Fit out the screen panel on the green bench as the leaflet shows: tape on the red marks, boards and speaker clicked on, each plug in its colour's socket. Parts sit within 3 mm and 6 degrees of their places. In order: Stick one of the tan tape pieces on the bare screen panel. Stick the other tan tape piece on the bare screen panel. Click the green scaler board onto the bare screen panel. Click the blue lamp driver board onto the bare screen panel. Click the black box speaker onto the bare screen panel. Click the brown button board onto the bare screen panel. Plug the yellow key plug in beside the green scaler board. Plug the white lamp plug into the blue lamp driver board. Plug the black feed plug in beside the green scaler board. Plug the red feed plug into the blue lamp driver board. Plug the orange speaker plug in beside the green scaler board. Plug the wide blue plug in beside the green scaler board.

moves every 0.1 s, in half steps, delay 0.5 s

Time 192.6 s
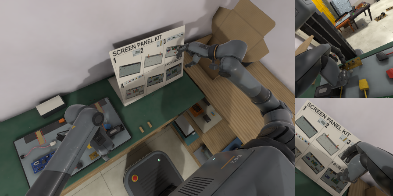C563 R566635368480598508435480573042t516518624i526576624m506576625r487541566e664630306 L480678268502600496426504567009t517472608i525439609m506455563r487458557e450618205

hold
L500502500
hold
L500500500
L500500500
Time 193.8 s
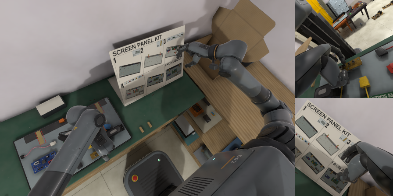C563 R566635368480598509435480573042t516518624i526576624m506576625r487541566e664630306 L480681269504600499430503571009t517472608i525439610m506455563r487458557e451620205

hold
hold
L502510499
L502506499
L502504499
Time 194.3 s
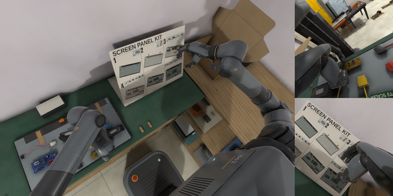C563 R566635368479597509435480573042t516518624i526576624m506576625r487541566e664630306 L480682269504600499430503571009t517472607i525438609m506455563r487458557e451620205

L502502499
L502500499
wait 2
Lt501495498i500505498
Lt500500499i500501500
Lt500501500i500499500
Lt500502500i500498500
Lt500503500i500497500
Lt500504500i500496500
Lt500504500i501494500m500501504r500501504
Lt500501500m500500506r500501505
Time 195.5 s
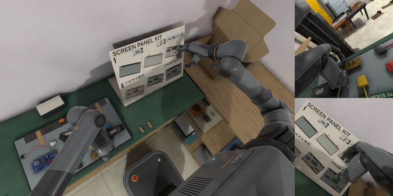C563 R566635368480598509435480573042t516518624i526576624m506576625r487541566e664630306 L480682269504600499430503571010t517473608i525438610m506455563r487458557e451620205

Li500497499m500499507r500501505
Lm500500506r500501506
L500492500m500500505r500501505
L500478500m500501504
L498460501r500500502
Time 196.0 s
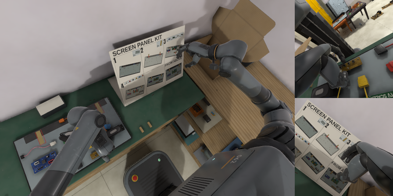C563 R566635368480598509435480573042t516518624i526576624m506576625r487541566e664630306 L480682269504600499430504571017t517477608i526432610m506456566r487459560e451620205

L500448500
L500450500m500500501e490470498
L500462500e492472499
L500476500e494480500
hold
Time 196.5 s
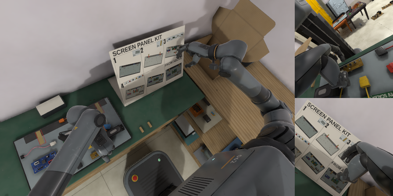C563 R566635368480598508435480573042t516518624i526576624m506576625r487541566e664630306 L480677269504600499430503571017t517477608i526431609m506456574r487460566e450618204

hold
hold
R488502489503498500500 L496500501500490500500t500498500i500502500
R473508478508494501500 L493500504499480498500t501496499i500503499m500500499r500500499
R460512466513490502500 L490502503497474500500t500498500i500502500m500500501r500500501
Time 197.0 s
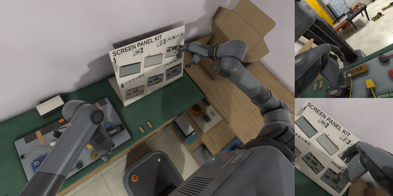C563 R566635368480598508435480573042t516518624i526576624m506576625r487541566e664630306 L480669269504600499430503571017t517477608i526431609m506456575r487460567e449613204

R448514455514488501500 L487504503496468501500t501496499i500504499m500500499r500500499
R436518447518486503500 L485502504497466500500t500501501i500500501m500500501r500500501
R427522439521484503500 L487502506497466500500t500501500
R424522436521484503500 L488502505496466501500i500498501
R424520436521484503500e460544502 L485502504496464501500
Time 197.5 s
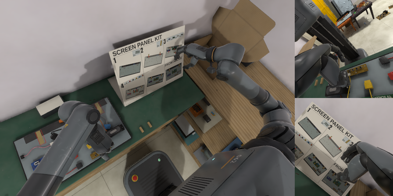C563 R561636364478597513432475569042t516518624i526576624m506576625r487541566e664631306 L479669269504600499421504561013t517474607i526433608m506456574r487460566e449612203

R424522436521482503500e452550499 L487502506498464501500
R424522436522482505500e452544499 L488502505498466501500
R424522436522482505500 L487502503497466500500
R426522437521484503500 L487502506497466500500
R426522437521484503500 L487502506497466500500
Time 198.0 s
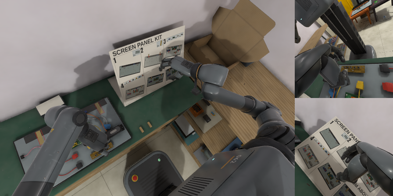C563 R541641348474592528424462553042t516518624i526576624m506576625r487541566e656639307 L475669271504600496405505532014t517474607i526433609m506456575r487460567e449610198

R426524437521482503500 L487502506497464500500
R427524439521482503500 L487502503496464501500e502482480
R426522437521482503500 L487502503496466501500e502480480
R426522437521482503500 L487500506497466500500e503484479
R427524439521484503500 L488502505497466500500e503484479
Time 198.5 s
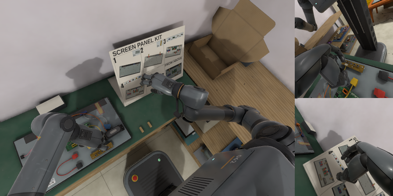C563 R520647331465584542419451531042t516518624i526576624m506576625r487541566e641651307 L472670272505600495400505500014t517475607i526433609m506456575r487460567e449608192

R428522440521484503500 L488502505498466501500
R430520442521482503500 L487502506498466501500
R440518448518484503500e454506495 L485502504497466500500
R452516459513488502500e462502496 L487502503497466500500
R465512472508492504500e473502496 L488500505496466501500
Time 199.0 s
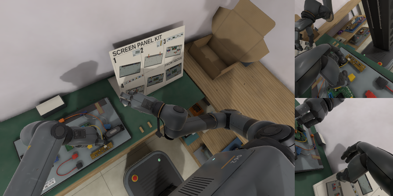C563 R500653314456573552417445507042t516518624i526576624m506576625r487541566e625658304 L468671273507600494406504466014t517475607i526433609m506456575r487460567e450604187

R479506484507494502500e482502497 L490502503496468501500
R491504492e493500498 L493502504498476501500
L495500504500484500500
L496500501500490500500
hold
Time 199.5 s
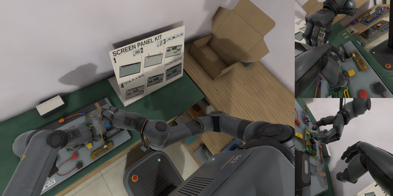C563 R484657301448564557418443488042t516518624i526576624m506576625r487541566e613661302 L464671275508599493422502438014t517475607i526433609m506456575r487460567e451599182

L500500500
hold
L502502499
L502518499
L502534496497498500500
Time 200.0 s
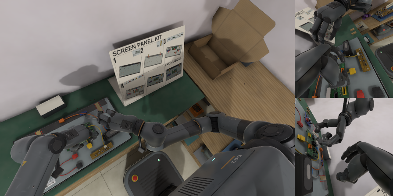C563 R483657300447563557419443486042t516518624i526576624m506576625r487541566e612661302 L463671275509599493432501427014t517475607i526433609m506456575r487460567e452596180

L502542496497496500500
L500542497
L502536499
L502528499500500500500
L500514500
hold
L500500500500500500500
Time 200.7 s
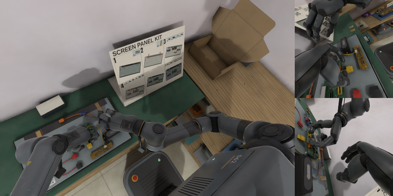C563 R483657300447563557419443486042t516518624i526576624m506576625r487541566e612661302 L463679275509599492433500426014t517475607i526433609m506456575r487460567e451601181

hold
Lt500498500i500503500
Lt500495500i500505500
hold
Li500505500
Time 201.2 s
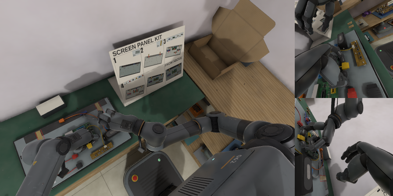C563 R483657300447563557419443486042t516518624i526576624m506576625r487541566e612661302 L463684274510599492433500426014t517475607i526433609m506456575r487460567e451603181

Lt500499500i500503500
Lt500501500i500502499m500500499r500500499
Lt501498498i500504497m500500497r500500497
Lt501497498
Lt501495498i500505498m500500497r500500497
Lm500500497r500500497
L500496500m500500497r500500497
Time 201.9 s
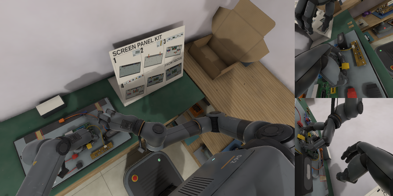C563 R483657300447563557419443486042t516518624i526576624m506576625r487541566e612661302 L463684274510599492433500426008t517471608i525438610m506456575r487460567e451603181

L500486500i500505498m500500497r500500497
L501474502t501495499m500500497r500500497
L500474513
L498482525m500500497r500499497
R500500500 L497490531499498498500
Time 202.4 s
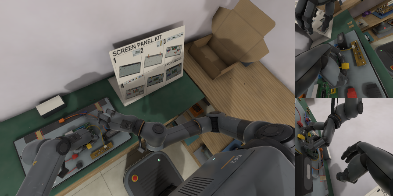C563 R483657300447563557419443486042t516518624i526576624m506576625r487541566e612661302 L463684274510599492433500426007t517471607i525439608m506456571r487460563e451603181

L498498525m500500497r500499498
L499500514
L500500506
Lm500499499r500499499
hold
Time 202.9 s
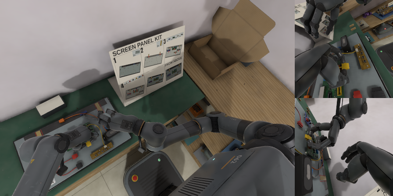C563 R483657300447563557419443486042t516518624i526576624m506576625r487541566e612661302 L463678278510599492433500426007t517471607i525440609m506456567r487459559e451603184

hold
L500502500492498496500t501496499i500504499
L500506503484496490500
L500508506477496485500t500497499
L500508506477496485500
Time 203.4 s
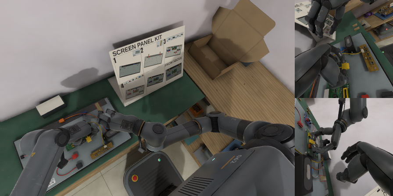C563 R483657300447563557419443486042t516518624i526576624m506576625r487541566e612661302 L463678281510599492433501425007t517471607i525440609m506455564r486458557e450605185

L500510503484496490500
L500512500490498495500r500500501
L500512500m500500501
L500514500
L500514500
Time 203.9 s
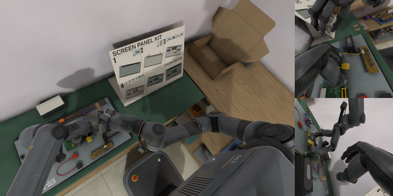C563 R483657300447563557419444486042t516518624i526576624m506576625r487541566e612661302 L463680281520595478435496424007t517471607i525440609m506455564r486458556e450609192

hold
hold
L499494498501500502500
L496480498507500505500
L489478496518500511500e500464469
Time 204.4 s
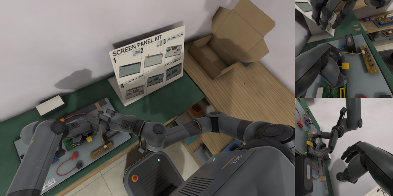C563 R483657299447562557419443486042t516518624i526576624m506576625r487541566e612661302 L463682281522594474436494423007t517471607i525440608m506455565r486458557e450611194

L486484493527500516500t501496499i499505498e503460458
L487490490531500521500
L485492492531500521500
L484492493532500520500
L484494493532500520500
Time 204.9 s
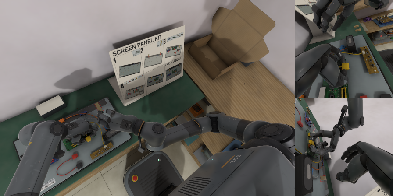C563 R483658300447563557419444486042t516518624i526576624m506576625r487541566e612661302 L462679281518596480436496423007t517471607i525440609m506455565r486457557e449608190

L484494493531500521500
L484492493531498521500
L485494492530498519500
L484498493531500521500
L482500494532500520500
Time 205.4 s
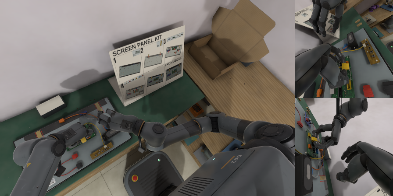C563 R483657300447563557419443486042t516518624i526576624m506576625r487541566e612661302 L457677280499600509436506424007t517471608i525440609m506455565r486457557e453597178

L482502491532500520500
L482502491531500521500
L484502493528500521500e515526469
L483502496528500521500
L482502494528500521500
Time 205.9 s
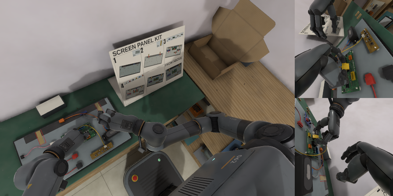C563 R483657300447563557419443486042t516518624i526576624m506576625r487541566e612661302 L451675279479590538434516427007t517471608i525440609m506455565r486457557e457588171

L486508493520500514500
L493514495511500507500
L498510501
hold
hold
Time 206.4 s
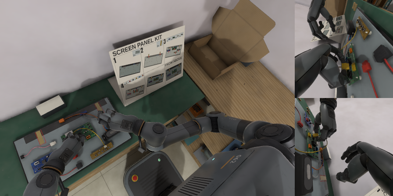C563 R483657300447563557419443486042t516518624i526576624m506576625r487541566e612661302 L447675278464571560430522432007t517471608i525440609m506455565r486457557e462598161

hold
L502492499501500502500e509510489
L503486497505500503500e517518483
L508490494513500510500e535546470
L509496492522502513500e553574463
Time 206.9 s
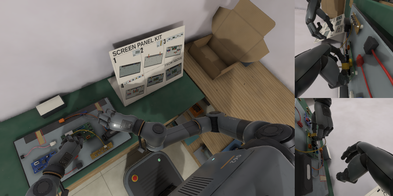C563 R483657300447563557419443486042t516518624i526576624m506576625r487541566e612661302 L445677278462567564429523433007t517471608i525440609m506455565r486457557e465605158

L511498491523502515500e567588464
L511500491523500515500e572586473
L509502492522500513500e562572484
L506504495516500510500e549552493
Le527528498
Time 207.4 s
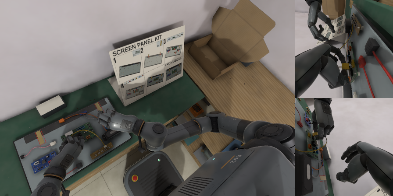C563 R483657300447563557419443486042t516518624i526576624m506576625r487541566e612661302 L447675277459558570427525436007t517471608i525440609m506455565r486457557e472614152

L500500500501500502500
L500500500
hold
hold
L501504502496498495500
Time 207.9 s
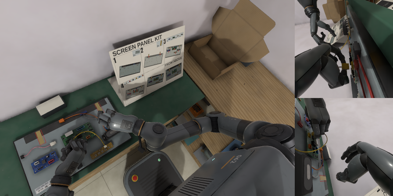C563 R483657300447563557419443486042t516518624i526576624m506576625r487541566e612661302 L449675276454542578424527441007t517471608i525440609m506455565r486457557e487631148

L503508503494498492500
L501508502
L500508500
hold
hold
hold
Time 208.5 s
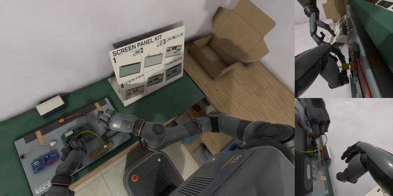C563 R483657300447563557419443486042t516518624i526576624m506576625r487541566e612661302 L449676276455545577426528439007t517471608i525440609m506455565r486457557e485629148

Lt502494498i500506497
Lt502491497i499509496
L502504499500498500500t502490496i499509495m500500499
L502506499500496500500r500500499
L500506500500502500500t503490497
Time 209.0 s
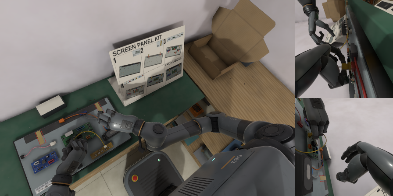C563 R483657300447563557419443486042t516518624i526576624m506576625r487541566e612661302 L449677276455546576426528439007t516471607i525440609m506455565r486457557e485629148

L498506501500506500500i499509496
L500506500500500500500
L502506499498494501500
hold
L498508501499502498500
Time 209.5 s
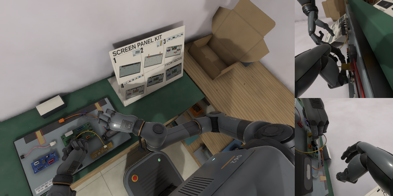C563 R483657300447563557419443486042t516518624i526576624m506576625r487541566e612661302 L449677276454546576426528439006t515470607i525441609m506455564r486458557e485630148

hold
hold
L499506498
hold
Lt505490497i499510495
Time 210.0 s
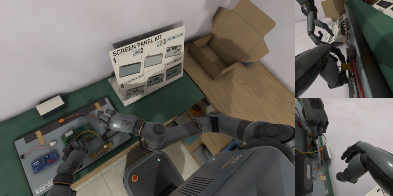C563 R483657300447562557419443486042t516518624i526576624m506576625r487541566e612661302 L449677276454546576426527439006t514470607i525441609m506455564r486458556e485629148

L497508500503500497500t505490496i499511494
L497508500506500492500
L497510500507498489500
L496510498505496490500
L497510500503502495500e505512503
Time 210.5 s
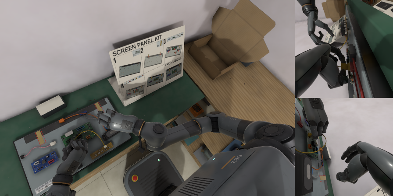C563 R483657300447563557419443486042t516518624i526576624m506576625r487541566e612661302 L449677276455546576426528439005t514469607i525441609m506455564r486458556e485629148

L499508498502506499500
hold
L497508500500498500500
hold
hold
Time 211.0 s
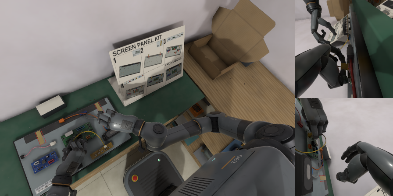C563 R483657300447562557419443486042t516518624i526576624m506576625r487541566e612661302 L449678276458546578428535440005t514469607i525441609m506455564r486458556e488634149

Lt506490497
hold
Lt506488495i499513493
L497510500499500498500t506486494i499515492
L497512500497500497500t506485494
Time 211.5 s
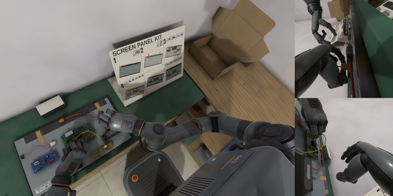C563 R483657300447562557419443486042t516518624i526576624m506576625r487541566e612661302 L449678276458545579428536441005t515469607i525441609m506455564r486458556e488634149

L496512501499504496500
L496512501499506496500
L497512500497498497500
L499512498499490498500
L499512498
L497512500499500498500
L497512500499504498500
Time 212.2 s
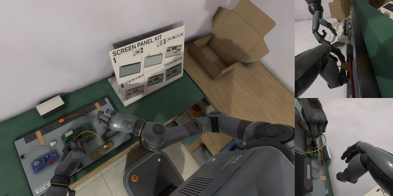C563 R483657300447562557419443486042t516518624i526576624m506576625r487541566e612661302 L449678276461547579427537442005t515469606i525441609m506455564r486458556e487634150

L497508500500502500500
hold
hold
L498504501498500501500t504493498i499508496
L498500501497500505500t500499500i500501500
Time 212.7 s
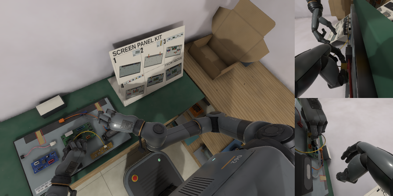C563 R483657300447563557419443486042t516518624i526576624m506576625r487541566e612661302 L449679276459548578429537440005t515469606i525440609m506455564r486458556e487634150

L498500501t500501500i500499500
L498498501498500504500t500502500i500499500
Lt500502500i500499500
R499500498 L500498500t500503500i500498500
R498500488 L505492490t499503500i500497500
R498502473 L507484481499500498500t500502499i500497499
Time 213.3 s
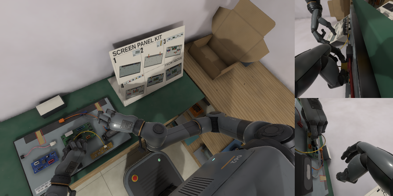C563 R483657300447563557419443486042t516518624i526576624m506576625r487541566e612661302 L449678276458548577428535439006t515470607i525439609m506455564r486458556e486632149

R498502460 L502480477489500493500t501500500m500500502r500501502e481448484
R495504451 L496482477480502488500m500501505r500501505e454418492
R494506450 L491488484474502485500t502499501m500502507r500501505e443406504
R494506453498500501500 L485492489472500482500m500501507r500501506e442406518
R495502454 L485492489470502483500m500500506r500501505e445406528
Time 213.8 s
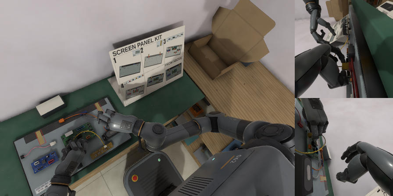C563 R483657298447563557419443486042t516518624i526576624m506576625r487541566e611661300 L449677275458549576428533439012t514473607i525436609m506455564r486458556e487630147

R495504454 L484492487470502483500t501500500r500501504
R496504464 L484494487470502483500r500500503
R498502476 L485494489470500483500m500500501e472446532
R499500490 L484494490470500483500m500500501r500500501e476452534
L484492490470502483500
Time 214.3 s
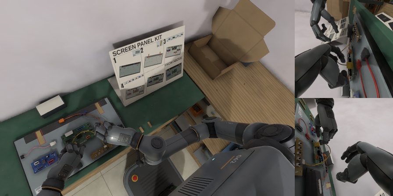C563 R481658285447563557419443487042t516518624i526576624m506576625r487541566e607664293 L447674269466568564432529433011t516473607i526435609m506457571r487459563e472605149

L484494490470502483500
R500500500 L487496490474502485500e482478531
L489496493480502488500e487492522
L494496492485500492500
L496498495492500496500
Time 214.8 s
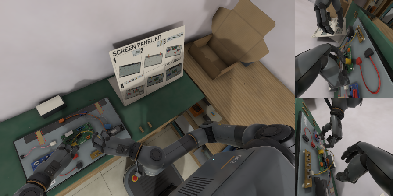C563 R481659278447562557419443487042t516518624i526576624m506576625r487541566e605666290 L443673265479588542435520427011t517473607i526435609m506456575r487460567e464589159

hold
hold
hold
L497500503497490497500t501499500i500501500e500500500
L492500506496480495500t501494498i500505498m500500498r500500498e502504496
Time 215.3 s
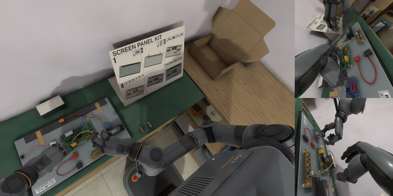C563 R481659278447563557419443487042t516518624i526576624m506576625r487541566e605665290 L441672262490596524436512424011t517473607i526435609m506456575r487460567e461585164

L488502510496472493500t501498499i500502499m500500499r500500499e500492503
L486502512495466491500t501493498i500506498m500500498r500500498e498476513
L485502513494464490500t499502501i500498501m500500501r500500501e496470520
L486504512494464490500i500498502e496476517
L486502512495464491500e498484513
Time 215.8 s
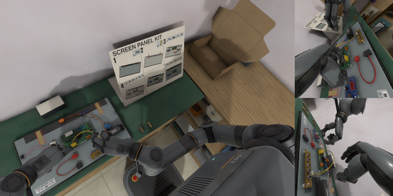C563 R481659278446563557419443487042t516518624i526576624m506576625r487541566e605665290 L440672263490597522440512421011t517473607i526435609m506456575r487460567e461586164

L488502510495466491500t500502501m500500501
L486502512494466490500
L486502512495464488500
L488504510497464487500
L488504510497466487500
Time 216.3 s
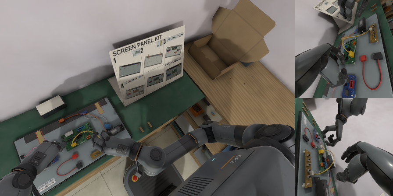C563 R481659278446563557419443487042t516518624i526576624m506576625r487541566e605665290 L436672265493599514469511406008t517470607i525437609m506456574r487460566e460580168

L489504512498466486500
L488506510500466484500
L488506508500464484500
L488506508500466484500
L491506508503466482500
